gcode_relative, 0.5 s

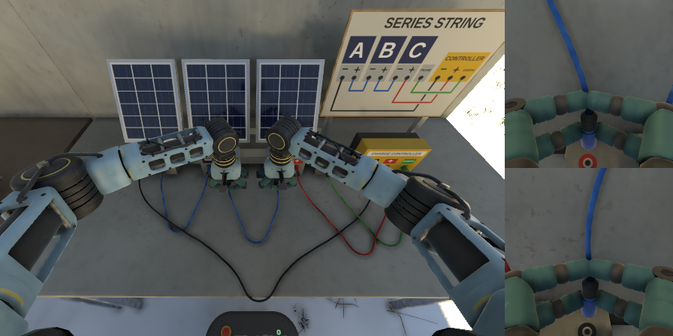R 500 -76 910, -2 -1 -100, -4 100 -1, 0, tips 19 -4 106, 19 5 106, -19 13 108, -19 -12 107. L 499 75 909, 1 0 -100, 1 100 0, 0, tips 19 4 106, 19 -5 107, -19 -12 107, -19 12 107. Base. Head 0 51. Camera 132 0 1459, 63 0 -78, 0 -100 0

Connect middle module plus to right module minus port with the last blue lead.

T1 G91 G1 X0.7 Y0.3 Z0.4 A0.0 B0.0 C0.0 S0.2
T2 G91 G1 X1.7 Y-0.1 Z0.3
